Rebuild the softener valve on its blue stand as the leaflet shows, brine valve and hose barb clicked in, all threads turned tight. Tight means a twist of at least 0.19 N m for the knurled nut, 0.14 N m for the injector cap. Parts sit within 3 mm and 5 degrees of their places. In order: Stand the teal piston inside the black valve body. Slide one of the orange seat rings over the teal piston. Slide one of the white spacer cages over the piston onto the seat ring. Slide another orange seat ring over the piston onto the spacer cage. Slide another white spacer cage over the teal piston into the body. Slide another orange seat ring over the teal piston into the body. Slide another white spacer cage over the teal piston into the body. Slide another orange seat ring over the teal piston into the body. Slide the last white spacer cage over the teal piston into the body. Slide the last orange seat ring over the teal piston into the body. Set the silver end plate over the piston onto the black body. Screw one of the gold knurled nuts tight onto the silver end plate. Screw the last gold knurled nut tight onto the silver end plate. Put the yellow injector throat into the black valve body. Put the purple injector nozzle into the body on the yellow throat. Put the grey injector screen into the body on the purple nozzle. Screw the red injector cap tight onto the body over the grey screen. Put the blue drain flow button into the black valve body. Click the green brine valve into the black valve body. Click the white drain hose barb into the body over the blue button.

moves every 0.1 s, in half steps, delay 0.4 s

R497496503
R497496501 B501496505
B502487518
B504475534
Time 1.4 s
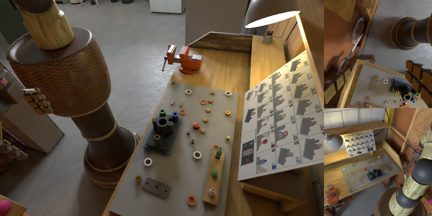C548 R405594316500600500493500600132e384452389

B507465548
B508458557
B509456561
B509458558
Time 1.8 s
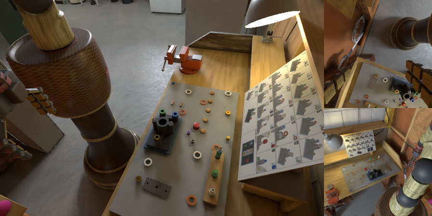C548 R410593315500600500489500599132e386452386

B507464550
B504473536
B502486519
hold
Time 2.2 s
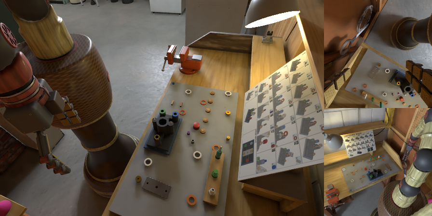C548 R436594306500600500473500596132e399452374

hold
hold
hold
hold
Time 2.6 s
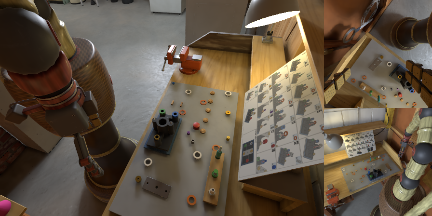C548 R451594304499600500464500593132e408452369

hold
hold
hold
R497498503
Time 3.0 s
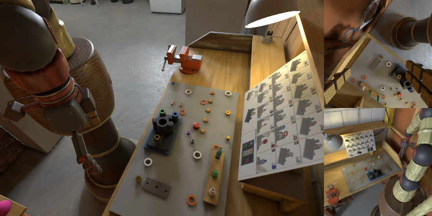C548 R450594305500600500464500593132e409452368

R497506501e504512495
R498520499e502526494
R497534501e502538496
R497544501e502546494
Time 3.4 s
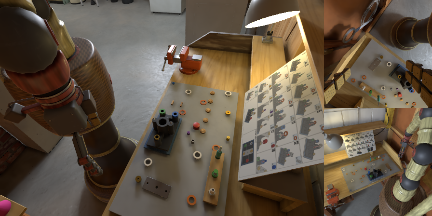C548 R450594305500600500464500593132e409452368

R497548503e505548493
R497542503e505546493
R497536501e502542496
R497536501e502542496
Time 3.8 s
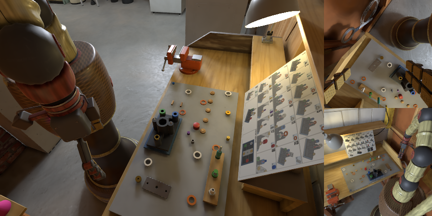C548 R450600304500600500464500593132e409457367

R497536503e502542496
R497534501e502542496
R497536501e502542496
R497538501e502542496
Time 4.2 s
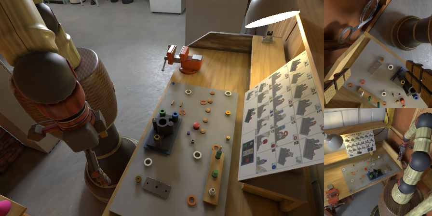C548 R450610304500600500464500593132e410466367

R497536501e502542496
R497530501e501540498
R497520503e498534504
R497508503
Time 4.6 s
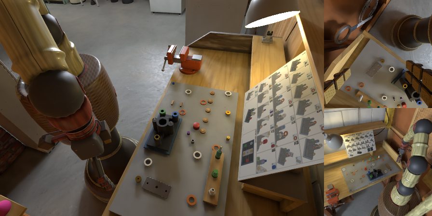C548 R450619304500600500464500593132e410475367

hold
hold
hold
hold
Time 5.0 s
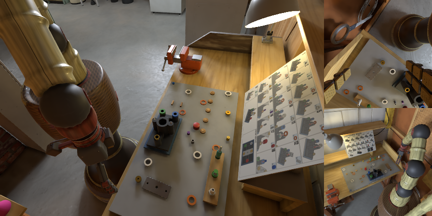C548 R450625305500600500464500593132e409483367

R518498514500508500500
R542496529500518500500
R564496545500526500500
R578498553500532500500
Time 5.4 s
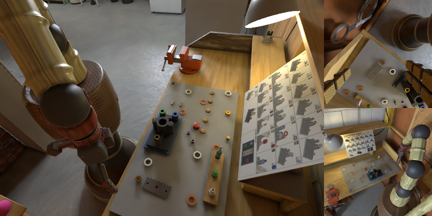C548 R450625305500600500464500593132e409483367

R584498558500536500500
R586498558501536498500
R586496558501536498500
R587496557501536498500
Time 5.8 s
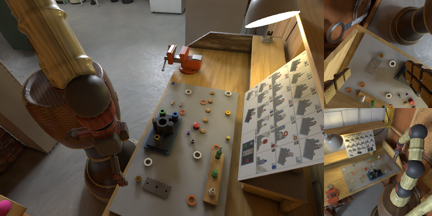C548 R461625312499600500479500598132e413484370

R585496556501534498500
R579498553501532498500
R564498545502528496500
R544498534502520496500
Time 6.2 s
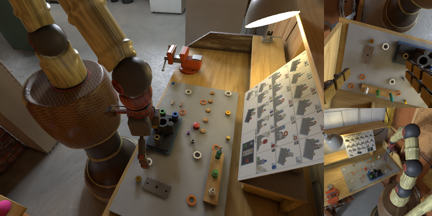C548 R480625324499600499507501600132e421485374

R523496518501510498500
hold
hold
hold
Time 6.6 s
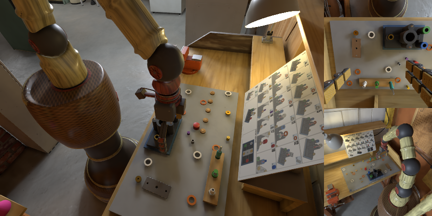C548 R495625334499600500528501596132e430487378

R497496501
hold
R497494501
R497492503
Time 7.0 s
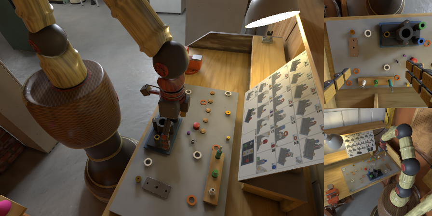C548 R498625336500600500532500595132e431488379

hold
hold
hold
R517506501500500500460
R541516500500500500460
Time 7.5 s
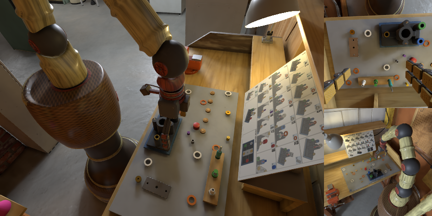C548 R498624336500600500532500595132e431487379

R563528501500500500460
R578532501
R582536502501500498460
R584536503499500497460
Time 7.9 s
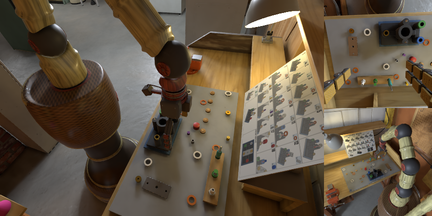C548 R500625336500600500532500595132e432488378

R584538503499500497460
R584538503499500497460
R578538501499500497460
R570536499499500497460
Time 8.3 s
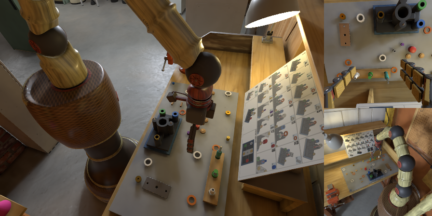C548 R519634336499600501532500595107e445498375

R554528501499500497460
R536518502499500497460
R517506501500500496460
R504498502500500496461
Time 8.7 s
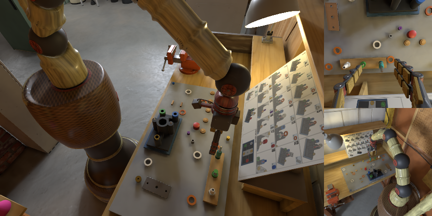C548 R537643336498600500532500595081e459511373

hold
R496496500500500500500
hold
hold
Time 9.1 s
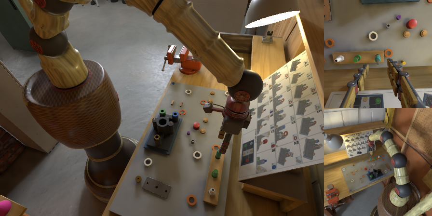C548 R544647337500600500532500595045e465519373

R498508499
R498522499
R498530499
R498528499
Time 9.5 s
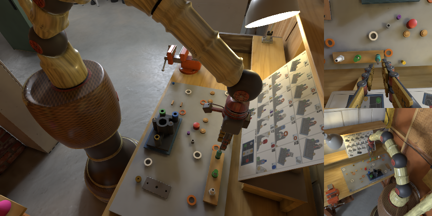C548 R544647336500600500532500595020e465519372

R497520501
R497514503
R497506503
R497500501
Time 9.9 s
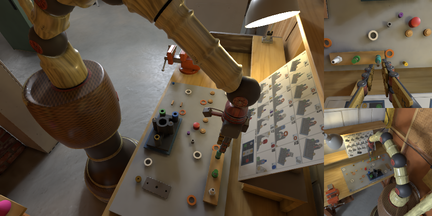C548 R544653336499600500532500595020e466522372

hold
hold
R497496501500500500486
hold
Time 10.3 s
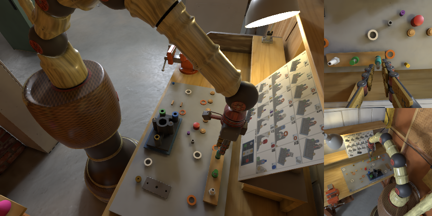C548 R544656336500600500532500595020e467524371

hold
hold
hold
hold
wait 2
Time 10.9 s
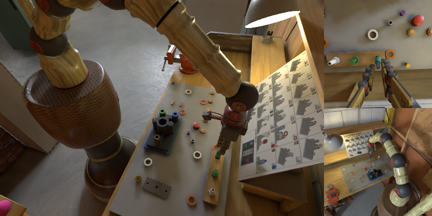C548 R545656336500600500532500595013e467525371

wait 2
R497480501
R495464502
R489444506
R477436514
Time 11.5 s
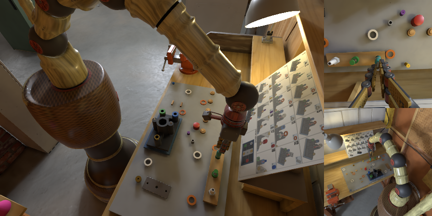C548 R545656336500600500532500595007e467525371

R461428525
R441432536
R429436544500500500500
R420444549
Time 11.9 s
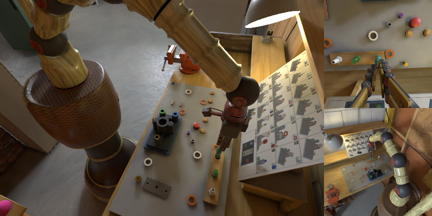C548 R544652336500600500532500595007e465520372

R417452552
R414460553
R412466554
R409472555
